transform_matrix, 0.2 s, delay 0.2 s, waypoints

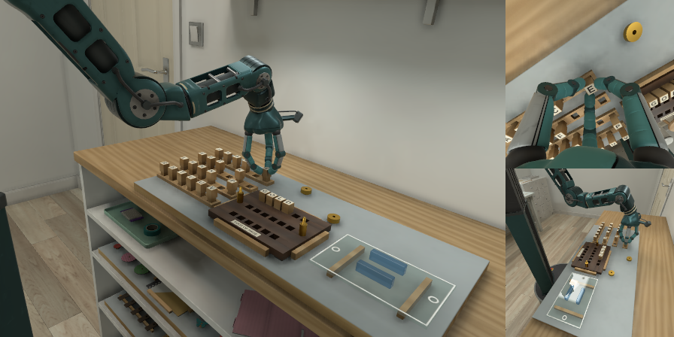R 453 -370 62, -10 -15 -98, -99 12 8, 18, tips 0 -17 152, 14 8 152, -15 9 152. Base. Camera -396 -437 402, 92 11 -37, 14 -99 6
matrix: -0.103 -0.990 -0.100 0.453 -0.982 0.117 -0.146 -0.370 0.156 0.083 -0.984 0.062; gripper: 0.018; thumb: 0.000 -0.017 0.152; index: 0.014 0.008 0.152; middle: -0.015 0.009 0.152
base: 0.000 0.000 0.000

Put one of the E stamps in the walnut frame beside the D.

matrix: -0.103 -0.990 -0.099 0.446 -0.982 0.117 -0.147 -0.374 0.157 0.082 -0.984 0.100; gripper: 0.003; thumb: 0.000 -0.011 0.150; index: 0.008 0.005 0.149; middle: -0.008 0.005 0.149
base: 0.000 0.000 0.001
